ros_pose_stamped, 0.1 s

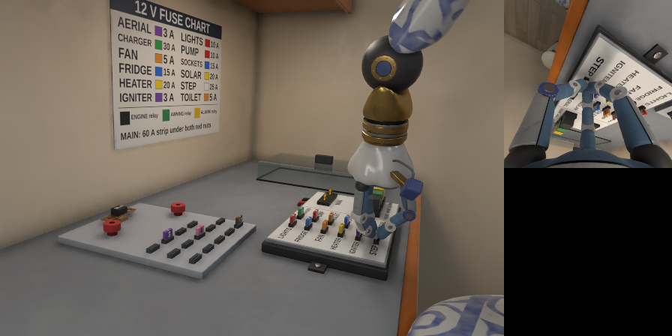R 337 -115 46, 6 -20 -98, 97 26 0, 0, tips 0 -10 144, 1 4 144, -8 4 145. Base. Camera 144 435 254, 61 -76 -21, -77 -63 5
pose: {position: {x: 0.3366, y: -0.1147, z: 0.0464}, orientation: {x: 0.605, y: 0.789, z: -0.064, w: 0.084}}
gripper: {position: 0.0000}
thumb: {thumb_x: 0.0000, thumb_y: -0.0105, thumb_z: 0.1439}
index: {index_x: 0.0014, index_y: 0.0040, index_z: 0.1442}
middle: {middle_x: -0.0076, middle_y: 0.0037, middle_z: 0.1448}
base: {forward: 0.0000, left: 0.0000, turn_left: 0.000}

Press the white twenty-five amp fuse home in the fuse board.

pose: {position: {x: 0.3344, y: -0.1074, z: 0.0500}, orientation: {x: 0.607, y: 0.787, z: -0.065, w: 0.084}}
gripper: {position: 0.0468}
thumb: {thumb_x: 0.0000, thumb_y: 0.0209, thumb_z: 0.1194}
index: {index_x: -0.0332, index_y: -0.0195, index_z: 0.0990}
middle: {middle_x: 0.0307, middle_y: -0.0174, middle_z: 0.1016}
base: {forward: 0.0000, left: -0.0003, turn_left: -0.001}
